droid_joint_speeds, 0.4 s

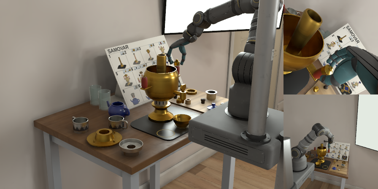R joints -95 -37 -111 105 -17 33 -33, 496 -156 237, -1 0 -100, 96 28 -1, 34, tips 13 17 104, 20 62 105, 5 63 105. Torso joints 566. Base. Camera -581 1220 730, 64 -68 -35, -73 -68 -1

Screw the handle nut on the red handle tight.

[-0.49, -0.87, 0.21, -1.06, -0.25, 1.51, -1.54, 0.58, 0.000, 0.000, 0.000, 0.000, 0.000, 0.000, 0.000, 0.000, 0.000, 0.000, 0.000, 0.000, 0.000]
